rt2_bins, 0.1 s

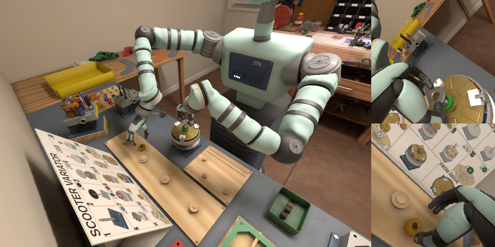R 567 -209 62, 0 0 -100, 100 -9 0, 45, tips 13 10 105, 20 69 106, 5 68 106. L 415 -80 136, 0 0 -100, 0 100 0, 16, tips 13 -19 91, 15 -58 92, 5 -38 54. Base. Camera 770 292 580, -52 -54 -66, -70 71 -4

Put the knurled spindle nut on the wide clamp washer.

0 128 127 122 128 128 128 114 128 129 128 128 127 128 128 128 128 128 128 125 128 128 128 217 128 128 128 128 128 128 128 128 128 128 128 128
